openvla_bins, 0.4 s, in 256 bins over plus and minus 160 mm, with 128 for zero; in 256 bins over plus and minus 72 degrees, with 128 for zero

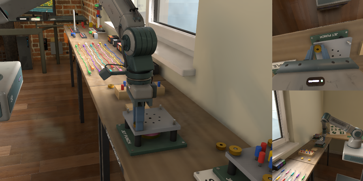R 6 89 744, -1 94 35, -20 -35 92, 25. Base. Camera 428, 2 -94 -35

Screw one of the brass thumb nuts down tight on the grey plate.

128 128 128 128 79 109 82 128 128 128
